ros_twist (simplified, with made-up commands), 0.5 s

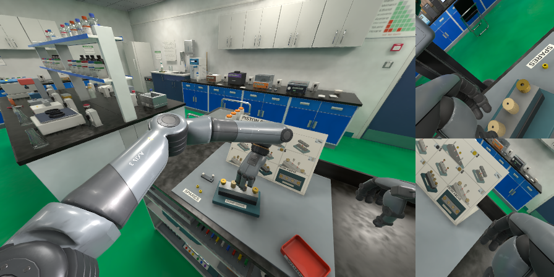R 514 -283 224, 0 0 -100, 100 0 0, 57, tips 17 10 124, 27 83 125, 6 84 125, -16 84 121. L 553 54 138, 9 -4 -100, 95 -30 10, 29, tips 17 -24 123, 26 -70 125, 6 -70 125, -13 -40 67. Base. Camera 133 36 583, 78 34 -52, 40 -92 0

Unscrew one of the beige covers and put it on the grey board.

right_twist: {linear: {x: 0.000, y: 0.000, z: 0.000}, angular: {x: 0.00, y: 0.00, z: 0.00}}
right_gripper: {position: 0.057}
right_thumb: {thumb_x: 0.000, thumb_y: 0.000, thumb_z: 0.000}
right_index: {index_x: 0.000, index_y: 0.000, index_z: 0.000}
right_middle: {middle_x: 0.000, middle_y: 0.000, middle_z: 0.000}
right_ring: {ring_x: 0.000, ring_y: 0.000, ring_z: 0.000}
left_twist: {linear: {x: 0.005, y: 0.004, z: -0.007}, angular: {x: 0.02, y: 0.00, z: -0.04}}
left_gripper: {position: 0.029}
left_thumb: {thumb_x: 0.000, thumb_y: 0.000, thumb_z: 0.000}
left_index: {index_x: 0.000, index_y: 0.000, index_z: 0.000}
left_middle: {middle_x: 0.000, middle_y: 0.000, middle_z: 0.000}
left_ring: {ring_x: 0.000, ring_y: 0.000, ring_z: 0.000}
cmd_vel: {linear: {x: 0.000, y: 0.000}, angular: {z: 0.000}}
